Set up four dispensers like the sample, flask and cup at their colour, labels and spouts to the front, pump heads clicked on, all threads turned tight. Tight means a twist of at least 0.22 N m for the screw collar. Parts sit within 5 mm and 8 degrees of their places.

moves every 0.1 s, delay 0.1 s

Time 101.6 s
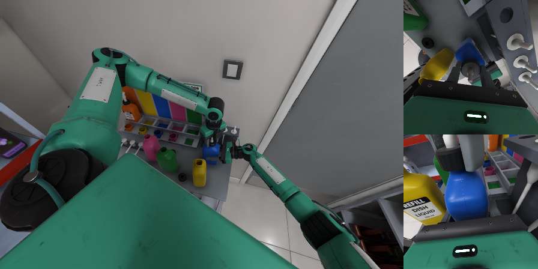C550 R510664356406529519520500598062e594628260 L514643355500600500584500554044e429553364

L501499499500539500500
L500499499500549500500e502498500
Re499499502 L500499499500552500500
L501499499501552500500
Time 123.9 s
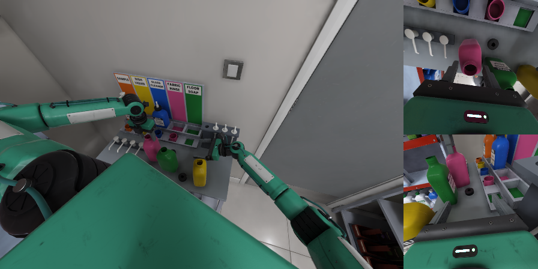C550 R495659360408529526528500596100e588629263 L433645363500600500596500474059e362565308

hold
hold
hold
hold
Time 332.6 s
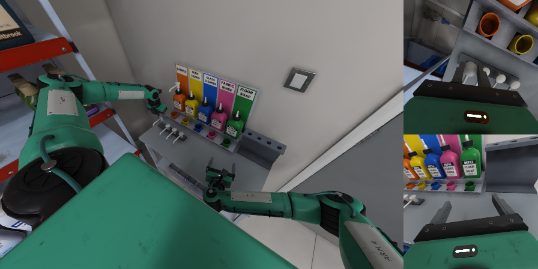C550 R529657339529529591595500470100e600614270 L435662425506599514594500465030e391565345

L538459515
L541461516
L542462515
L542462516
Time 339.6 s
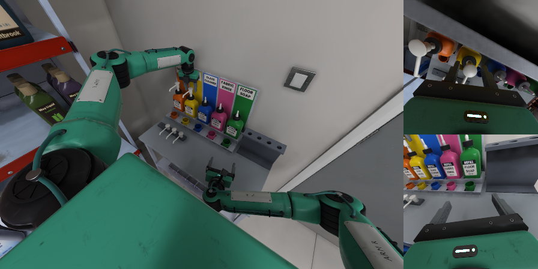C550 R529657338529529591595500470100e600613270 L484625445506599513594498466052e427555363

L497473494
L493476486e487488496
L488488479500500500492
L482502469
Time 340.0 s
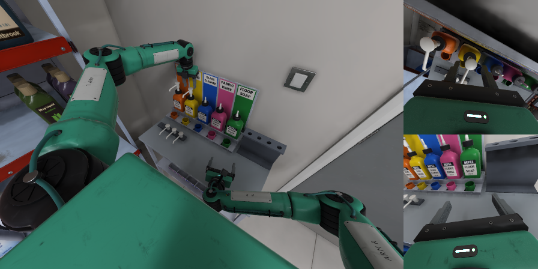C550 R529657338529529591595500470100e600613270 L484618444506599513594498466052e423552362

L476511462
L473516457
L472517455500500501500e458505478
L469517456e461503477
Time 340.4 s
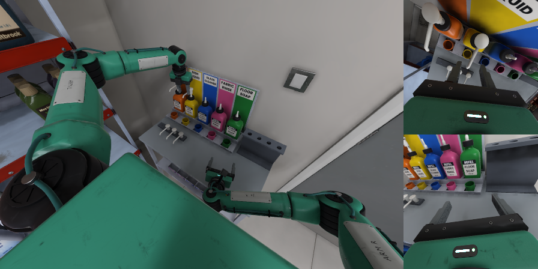C550 R529658338529529591595500470100e600614270 L476621431506599513594499466044e407553355

L466517461
L460518471
L456518482500501500500
L458523494
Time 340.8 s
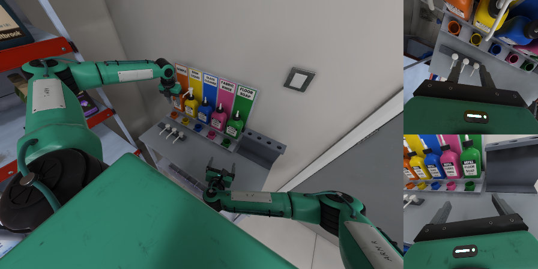C550 R529657339529529591595500470100e600613271 L460629414505599514594500466044e390555345

L464531502
L476542505
L486549503
L495551500e514507513
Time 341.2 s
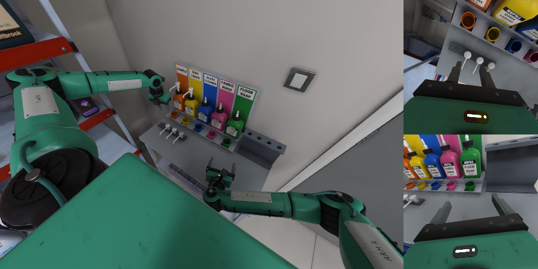C550 R529657339529529591595500470100e600613271 L445642414506599514594499466044e384558340

L498548499
L500539498501501501500
L499529498
L500514499
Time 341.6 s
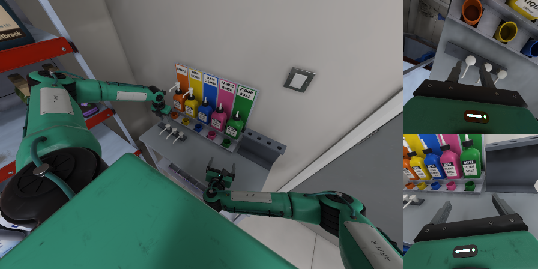C550 R529658339529530591595500470100e600614270 L443663414505599514594500465044e389562344

hold
hold
hold
L501498498
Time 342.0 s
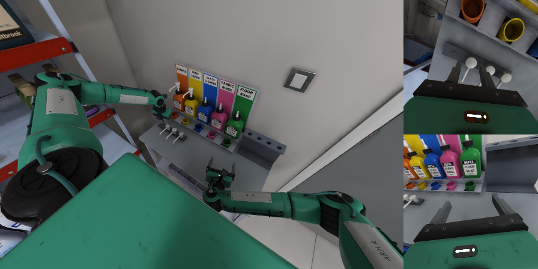C550 R529657339529529591595500470100e600614270 L443667414505599514594501465044e391563345

hold
hold
hold
L502512501500500499500
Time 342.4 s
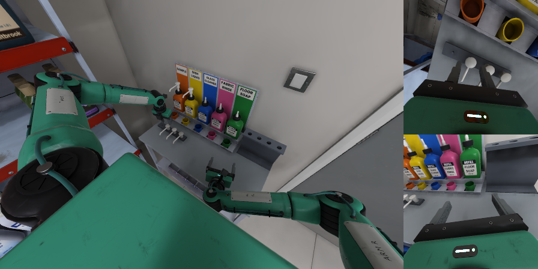C550 R529657339529529591595500470100e600614270 L443667414505599514594501465044e391563345

L503524502
L502526501
L501517500500499500500
L500508499
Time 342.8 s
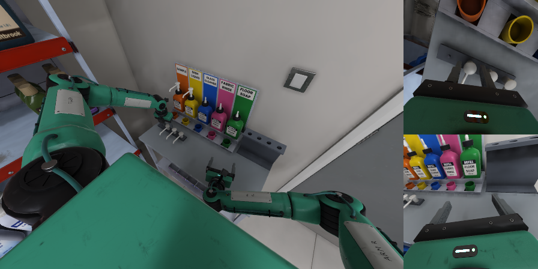C550 R529658339529530591595500470100e600613270 L444675415505599514594500465044e394566347

hold
hold
L501498499500500500477
hold
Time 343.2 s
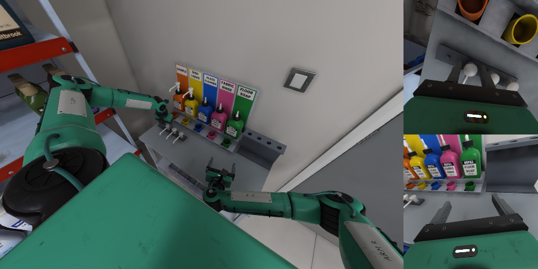C550 R529657339529529591595500470100e600614270 L444677415505599514594500466044e395567348

hold
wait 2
L500497498
L500493498
L501481499
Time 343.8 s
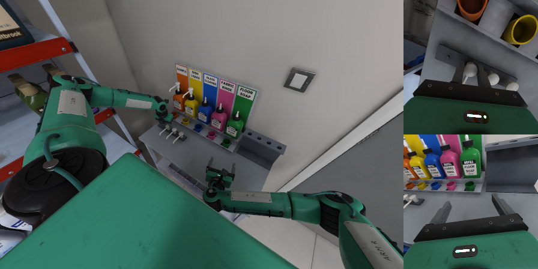C550 R529657339529529591595500470100e600614270 L444677415505599514594500466030e395567348

L504468498
L515462495e496487498
L528463493
L540464491
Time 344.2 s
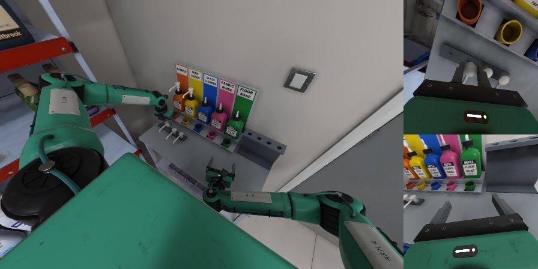C550 R529658339529529591595500470100e600614270 L447667414506599514594499466030e392564346

L544466490
L546465492
L545465496e520490515
L545464501
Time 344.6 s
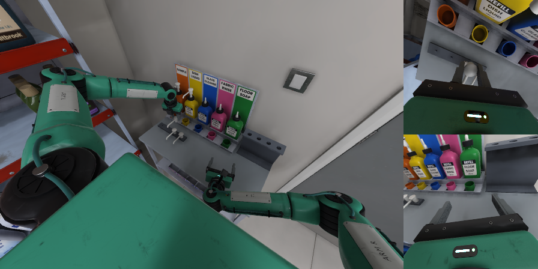C550 R529658339529529591595500470100e600614270 L461655411505599514594500466030e396561349

L544464506
L543464511
L541464515501501500500
L540464518
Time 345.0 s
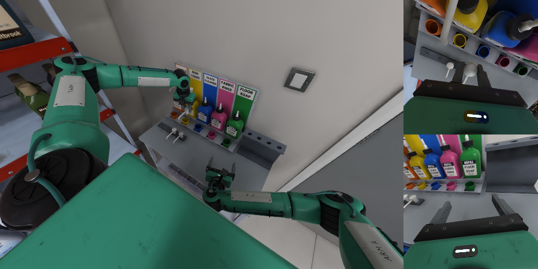C550 R529657339529529591595500470100e600613270 L482638414505599513594499466030e407556356

L540464520e540488516
L538466522e541487514
L535469522e542489513
L527475518
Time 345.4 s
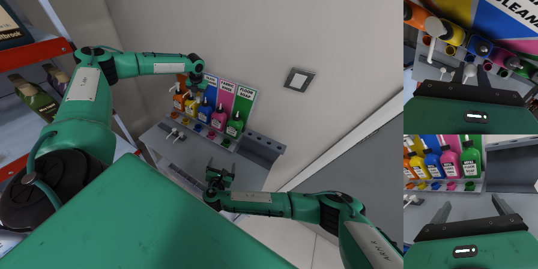C550 R529657339529529591595500470100e600614270 L497625421506599514594500465030e422551362

L519482512
L509489506
L504494502
L501497500
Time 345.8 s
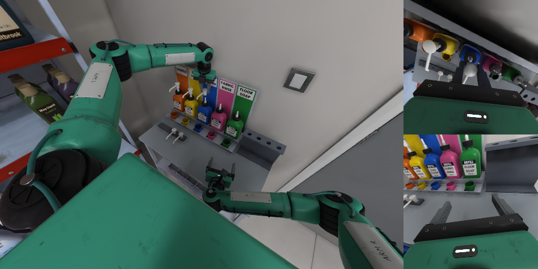C550 R528658338529529591595500470100e599614270 L506617429506599514594500465030e431549364

hold
hold
hold
hold
L500506498499499500500
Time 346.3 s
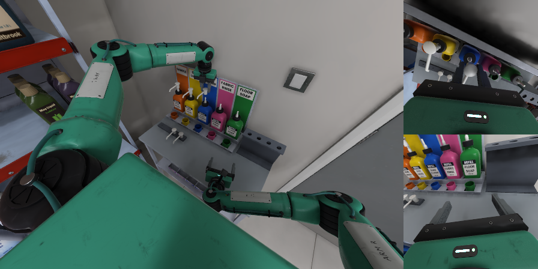C550 R529658338529529591595500470100e600614270 L507616429506599514594500465030e432549364

L501514499499498500500
L501515499499498500500
L501510499
L501505499
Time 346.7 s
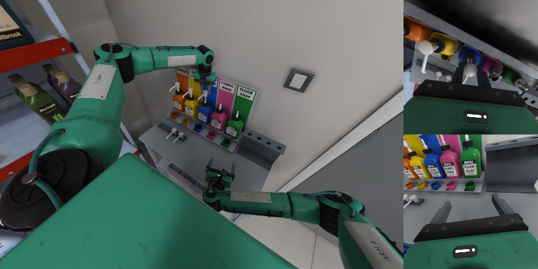C550 R529658339529529591595500470100e600614270 L507620430505599513594499467030e433551365

L501503499
L500502500
L500502500
L500504499
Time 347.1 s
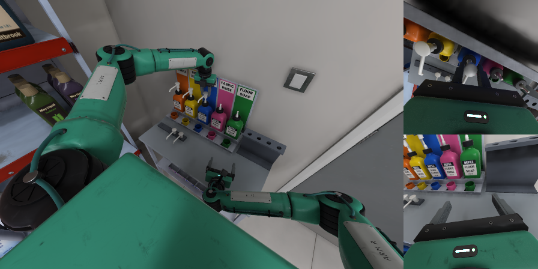C550 R529658338529529591595500470100e600614270 L507623430505599513594499467030e434552365

L500504498
L500504498
hold
L500503498
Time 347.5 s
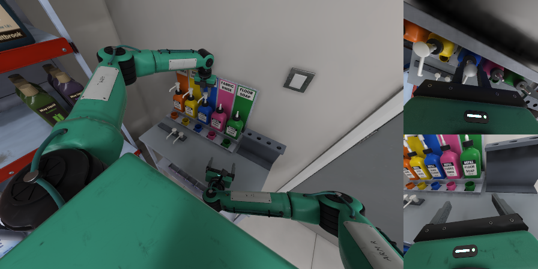C550 R529658339529529591595500470100e600614271 L508624430506599513594499467030e434553365

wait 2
L500506498
L500509498
L501511499
L501513498
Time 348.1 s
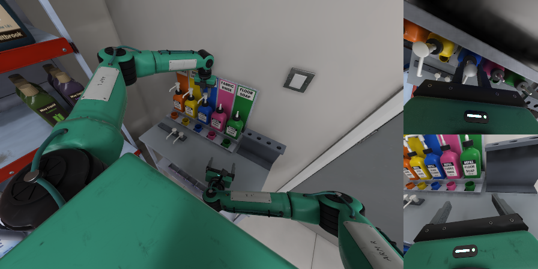C550 R529658339529529591595500470100e600614271 L507625430505599513594499467030e434553365

L501515498
L500517498
L500518498
L500517498e505503501
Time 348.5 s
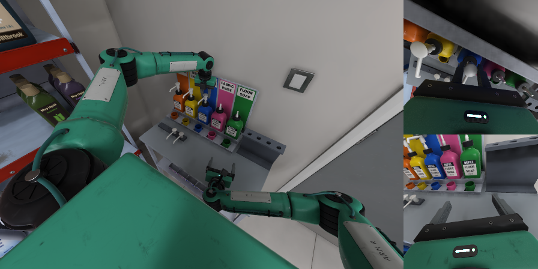C549 R529658339529529591595500470100e600614271 L508626431506599514594499467030e434554366

Le504505501
L501516498
L501510498
L500504498
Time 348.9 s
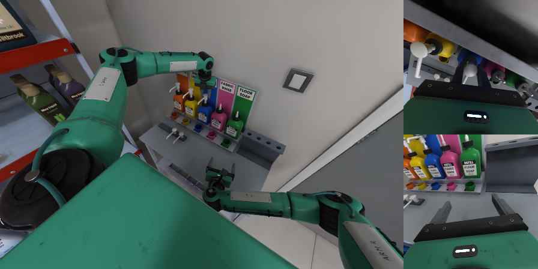C549 R529658340529529591595500470100e600614272 L508626432506599514594499467030e435554367

L500500498
L500497498
L500496497
hold
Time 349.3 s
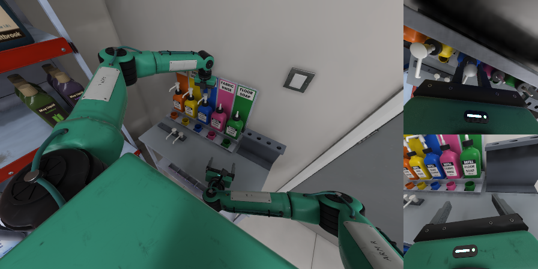C550 R529658339529530591595500470100e600614270 L507626430505599513594499467030e434553365

L500496498
hold
hold
hold
hold
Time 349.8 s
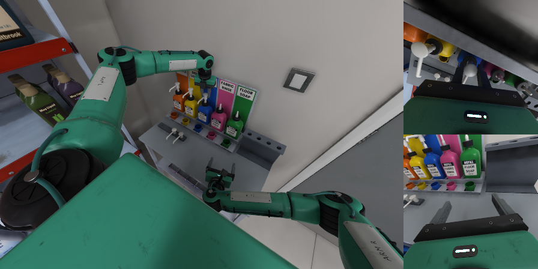C550 R529658338529529591595500470100e600614270 L507625430505599513594499467030e434553365

L500500499
L500502500500500500522
hold
L500500499
hold
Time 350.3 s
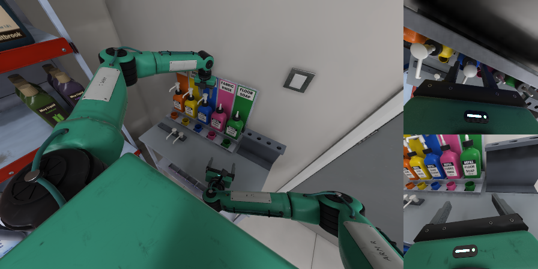C550 R529658338529529591595500470100e600614270 L507626431505599512594499467052e434554365

hold
L500498498
L499494497
L498481496
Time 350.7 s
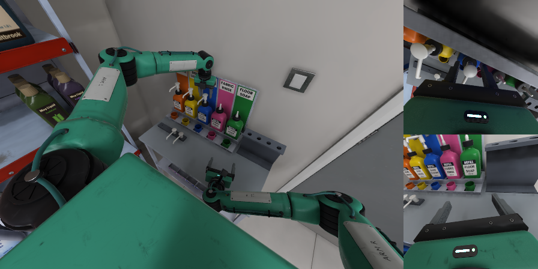C550 R529658338529529591595500470100e600614270 L507626430505599512594499467052e434554365

L496469494e495486498
L489468490
L479478486500500501492
L467494482
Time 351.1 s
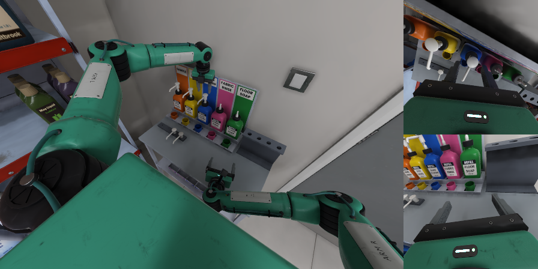C550 R528658338529529591595500470100e599614270 L504615428505599513594499467050e430549364

L459508479500501500500
L454517478
L454520478e458506482
L455521478
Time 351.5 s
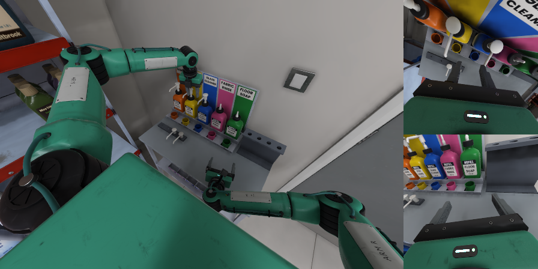C550 R529658339529529591595500470100e600614270 L487619420505599513594499466044e413550358

L456520478
L455521477
L456523478
L461531481
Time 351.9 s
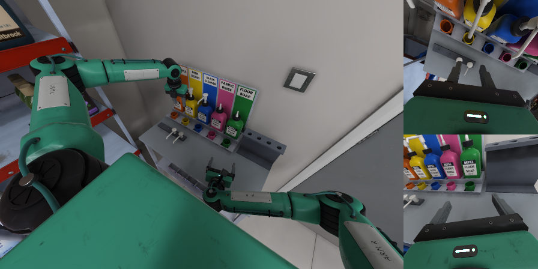C550 R529657339529529591595500470100e600614270 L468628411505599513594499466044e396553349

L469538485501501500500
L480546489
L488550493e503509503
L495551496e512507510
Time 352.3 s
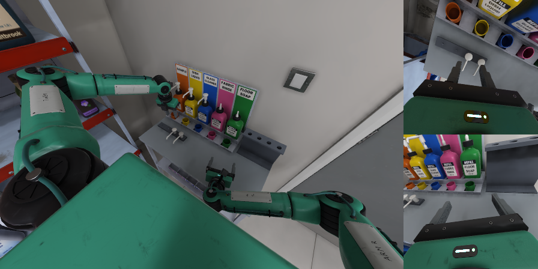C550 R529657339529529591595500470100e600614271 L457643406505599514594500465044e387558342

L498547498
L500538498
L500528498
L501514498
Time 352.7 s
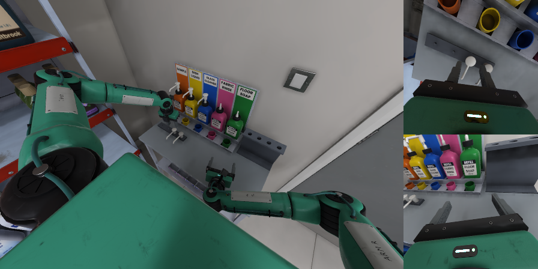C550 R529658339529530591595500470100e600613270 L456664405505599514594500465044e392562346

hold
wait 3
L500499499
hold
hold
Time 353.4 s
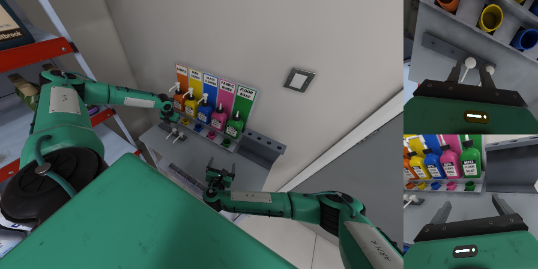C550 R529658339529529591595500470100e600614270 L456667405505599514594500465044e393563347

hold
L500499499
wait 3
L502508500
L502517502
L502520502
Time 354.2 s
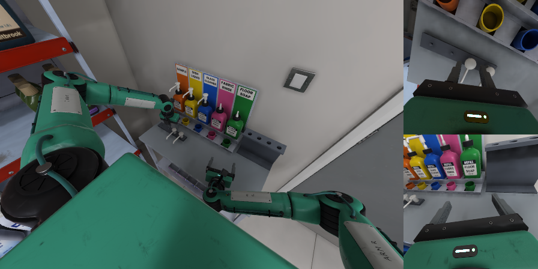C550 R529657339529529591595500470100e600614271 L456670406505599514594500465044e394563348

L501516500
L500512499
L499508498
L500504499
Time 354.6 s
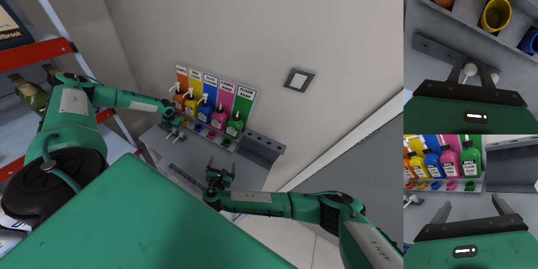C550 R529658339529529591595500470100e600614270 L456677406505599514594500465044e397566349

hold
hold
L500498498500501500477
hold
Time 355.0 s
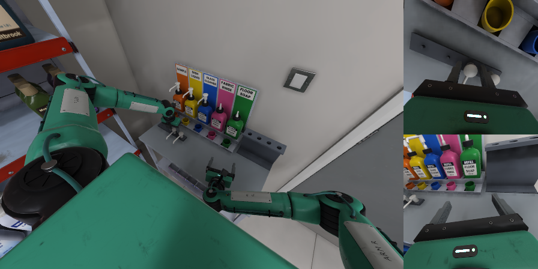C550 R529658339529529591595500470100e600614270 L456677407505599514594500465044e398567350

hold
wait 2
L501497499
L501494499
L501482499e496492498
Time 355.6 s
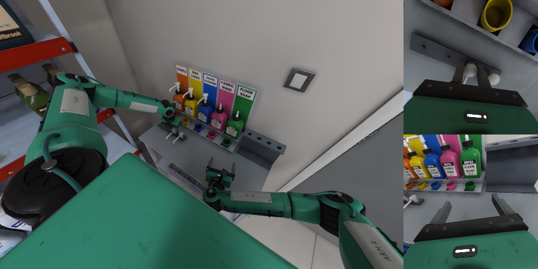C550 R529658339529529591595500470100e600614270 L456677406505599514594500465030e397567350

L503470498e494489497
L513464495e496490498
L525465491e502491502
L537468488e511492508
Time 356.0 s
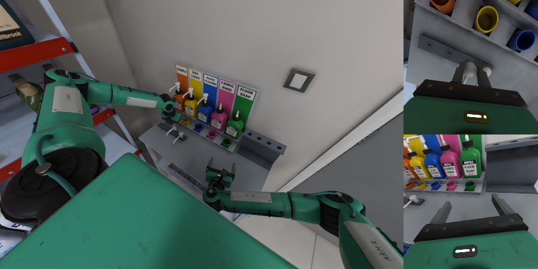C550 R529658339529529591595500470100e600614270 L460666406506599514594500465030e395563348

L543469487
L545469487
L544469488
L544468492
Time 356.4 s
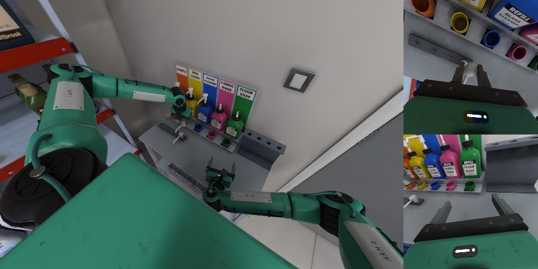C550 R529658339529529591595500470100e600614270 L477653401505599514594500465030e400560352

Re500501500 L545468497e530489516
L545468502e535486517
L545468506e536489516
L544468509501500500500e538492515
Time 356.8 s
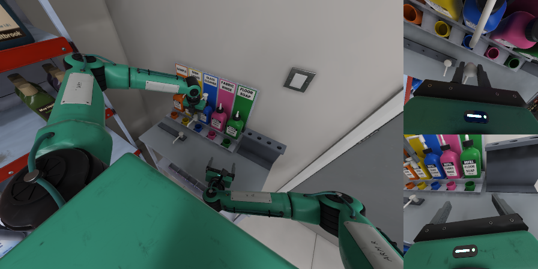C550 R529657339529529591595500470100e600614270 L496640401505599513593500465030e411555358

L543468511e538489513
L542468514
L542468516
L540470516
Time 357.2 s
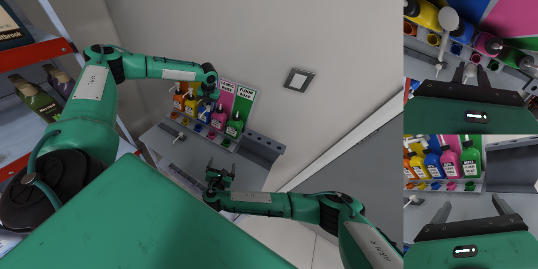C550 R529658339529529591595500470100e600614270 L513627406505599514593500464030e426551363

L537472516
L529478513
L521484508
L511490504
